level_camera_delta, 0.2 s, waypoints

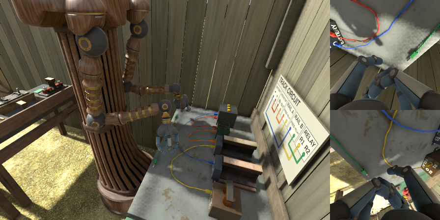R 48 765 688, 10 87 -47, 16 -49 -86, 0, tips 0 35 115, 22 0 179, 0 -7 139, -22 0 179. L 204 765 1175, 39 85 36, -61 53 -60, 0, tips 0 -35 115, 22 0 179, 0 7 139, -22 0 179. Base. Camera 860, 2 55 83, 100 -4 0

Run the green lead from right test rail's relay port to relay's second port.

R465507502503519501500t500499505i500499501m500493489r500500500 L464508495496481504500t500501505i500500500m500508488r500500500 B500500500
